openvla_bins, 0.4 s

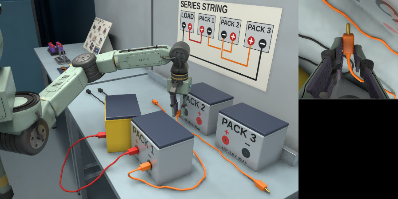R 119 48 1047, 4 87 48, 91 17 -37, 17. Base. Camera 577, 0 -91 -42

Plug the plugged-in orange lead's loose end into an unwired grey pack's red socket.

146 144 113 129 217 169 19 128 128 128
